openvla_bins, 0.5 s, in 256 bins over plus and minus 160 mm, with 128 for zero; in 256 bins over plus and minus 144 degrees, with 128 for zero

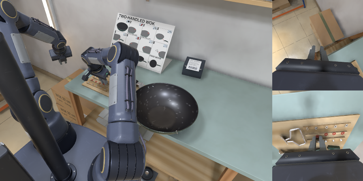R -186 -51 1111, 16 53 84, -86 -35 38, 11. L -442 -174 1153, -22 36 91, 89 -30 34, 16. Base. Camera 746, 0 -74 -67

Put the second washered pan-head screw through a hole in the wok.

142 108 93 130 128 138 20 147 131 123 128 128 128 38 128 128 128
